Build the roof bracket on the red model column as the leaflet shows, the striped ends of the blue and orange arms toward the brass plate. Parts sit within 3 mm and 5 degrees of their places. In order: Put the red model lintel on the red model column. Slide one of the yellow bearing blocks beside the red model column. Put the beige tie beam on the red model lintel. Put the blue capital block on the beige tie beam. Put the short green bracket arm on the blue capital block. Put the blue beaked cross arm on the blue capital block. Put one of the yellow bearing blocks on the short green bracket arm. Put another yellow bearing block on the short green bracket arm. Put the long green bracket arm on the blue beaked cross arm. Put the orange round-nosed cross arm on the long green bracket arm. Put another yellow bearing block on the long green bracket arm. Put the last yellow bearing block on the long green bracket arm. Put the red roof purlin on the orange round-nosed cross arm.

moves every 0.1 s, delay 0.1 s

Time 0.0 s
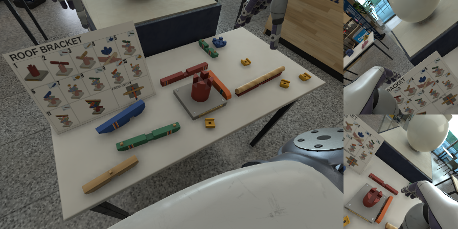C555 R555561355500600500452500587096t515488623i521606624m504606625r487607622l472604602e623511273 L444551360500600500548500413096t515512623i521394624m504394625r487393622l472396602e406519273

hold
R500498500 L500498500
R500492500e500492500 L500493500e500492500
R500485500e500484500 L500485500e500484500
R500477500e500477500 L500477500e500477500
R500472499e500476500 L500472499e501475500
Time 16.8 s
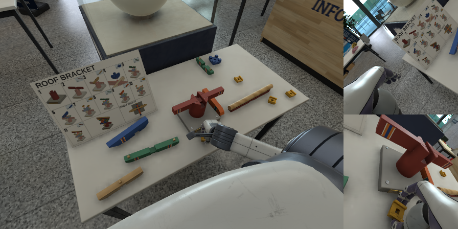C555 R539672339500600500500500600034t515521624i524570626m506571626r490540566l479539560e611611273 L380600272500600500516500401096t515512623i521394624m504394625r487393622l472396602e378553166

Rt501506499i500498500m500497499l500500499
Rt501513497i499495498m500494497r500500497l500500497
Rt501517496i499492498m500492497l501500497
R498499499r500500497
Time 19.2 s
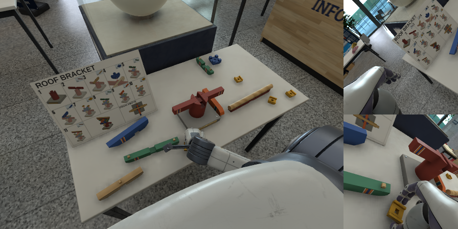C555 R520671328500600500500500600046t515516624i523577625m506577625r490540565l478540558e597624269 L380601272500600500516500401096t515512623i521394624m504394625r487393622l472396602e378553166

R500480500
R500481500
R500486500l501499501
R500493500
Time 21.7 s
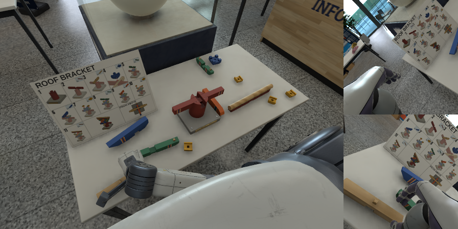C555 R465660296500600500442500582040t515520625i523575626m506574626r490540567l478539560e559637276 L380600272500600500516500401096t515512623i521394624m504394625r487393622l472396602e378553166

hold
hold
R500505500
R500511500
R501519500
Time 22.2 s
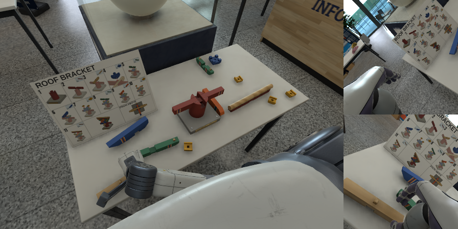C555 R465661296500600500442500582040t515520625i523575626m506574626r490540567l478539560e560637276 L380600272500600500516500401096t515512623i521394624m504394625r487393622l472396602e378553166

R500524500
R500522500
R500517500
R501509500499500500500
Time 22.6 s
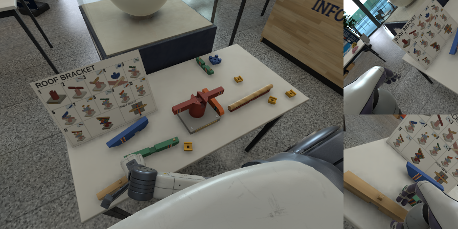C555 R465669296500600500442500582040t515520625i523575626m506574626r490540567l478539560e561636275 L380600272500600500516500401096t515512623i521394624m504394625r487393622l472396602e378553166

hold
hold
Rt500507500i500491500m500493500
Rt500513500i500487500m500487500
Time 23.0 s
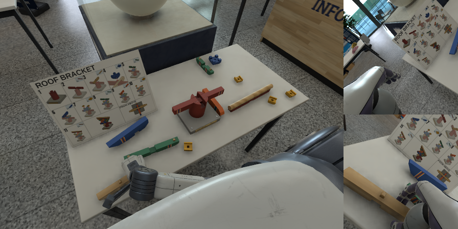C555 R465672296500600499442501582040t515520625i523575626m506574626r490540567l478539560e562636274 L380600272500600500516500401096t515512623i521394624m504394625r487393622l472396602e378553166

Rt500504499i500496499m500498499r500500499l501500499
Rt501512497i499493498m500494498r500500498l501500498
Rt500504499i500495499m500497499r500500499l500500499
Rt501512497i499490498m500491498r500500498l500500499
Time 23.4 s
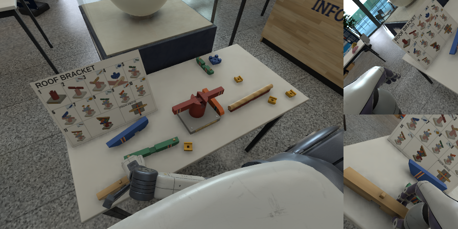C555 R465671296500600499442501582023t515529624i523566625m506567625r490540566l479539559e562636274 L380600272500600500516500401096t515512623i521394624m504394625r487393622l472396602e378553166

Rt502521493i498486496m499489496r500500497l500500497
Rt503526491i498486495m499489495
R500499500m499489496r500500497l501501497
R500494500t503525491r500500497l501501498
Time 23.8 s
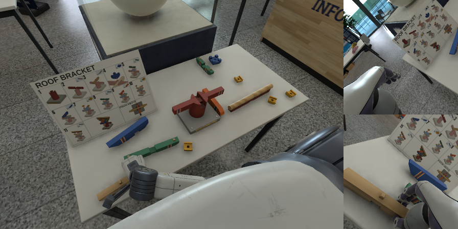C555 R465671296500600499442501582019t515529624i523563625m506563625r490540563l479539556e562636274 L380600272500600500516500401096t515512623i521394624m504394625r487393622l472396602e378553166

R500487501500499500500l501501498
R501475503500496500500r500500497l500500498
R503464506500492500500e501496519
R509455513500486501500t503524492r500501498l500501498
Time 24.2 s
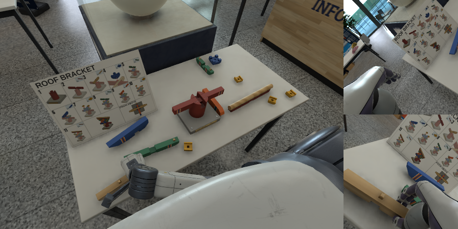C555 R465667297500600499441501580018t515530624i524563625m506563625r490540560l479540554e562636276 L380600272500600500516500401096t515512623i521394624m504394625r487393622l472396602e378553166

R515452521499482501500
R522456531498480501500
R525462537498479501500t502522492i498487496m500490496r499501499l500501499
R529469542498479501500m500491496
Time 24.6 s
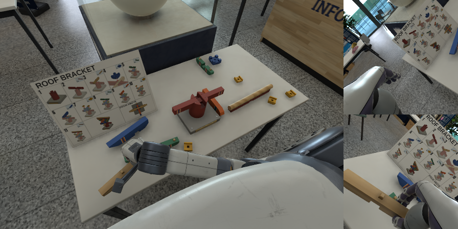C555 R470650304499600499425500566018t515530624i524563625m506563625r490541558l479541552e566632289 L380601272500600500516500401096t515512623i521394624m504394625r487393622l472396602e378553166

R530473544498479501500t502521493i498488496
R532477547498479501500r500501499
R533481547498480501500
R534484548498480501500
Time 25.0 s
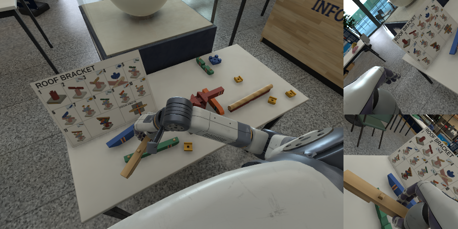C555 R481639321499600496409501542019t515530624i523563626m506563625r490542557l478542551e581619306 L380601272500600500516500401096t515512623i521394624m504394625r487393622l472396602e378553165

R534486548498479501500
R533488549498479501500
R533490549498479500500
R534491549498480500500
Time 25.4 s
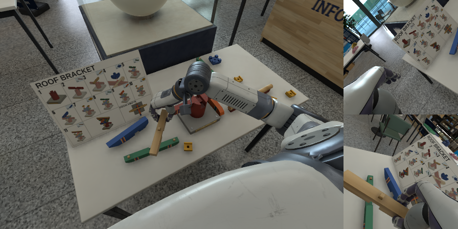C555 R494633340500600494401500515019t515530624i523563626m506563625r490542556l478542551e594604315 L380601272500600500516500401096t515512623i521394624m504394625r487393622l472396602e378553165

R534493549498479500500
R535495549498479500500
R534498549498479500500
R534500550498479499500
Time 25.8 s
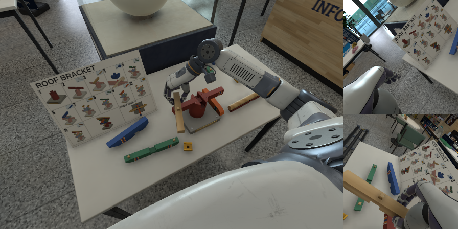C555 R507630360501600492401500487019t515530624i523563626m506563625r490542556l478542551e594597321 L380601272500600500516500401096t515512623i521394624m504394625r487393622l472396602e378553166

R532503549498479499500
R529508543499481499500
R524513535499484499500
R516514522500489499500
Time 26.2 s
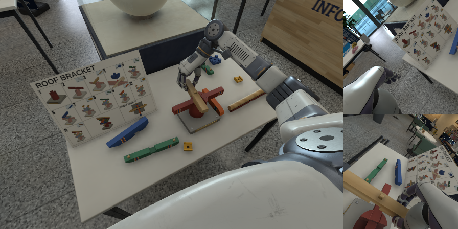C555 R520631378504599490408499461019t515530624i523563626m506563625r490542556l478542551e584593330 L380601272500600500516500401096t515512623i521394624m504394625r487393622l472396602e378553165

R508512512500493499500
R503507504
hold
hold
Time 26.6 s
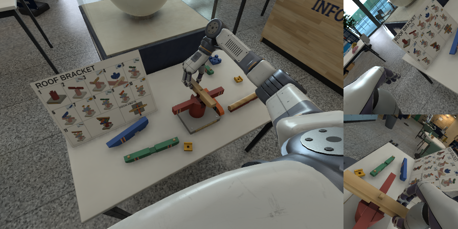C555 R524636385505599490413499451019t515530624i523563626m506563625r490542556l478542551e578591334 L380601272500600500516500401096t515512623i521394624m504394625r487393622l472396602e378553165

R500500500500500499500
hold
hold
R499503500
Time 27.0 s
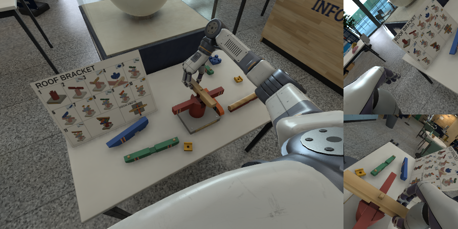C555 R525636385506599490413500451019t515530624i523563626m506563625r490542556l478542551e577591334 L380601272500600500516500401096t515512623i521394624m504394625r487393622l472396602e378553165

R499506500
R498509499499501499500
R498509500
R499508500
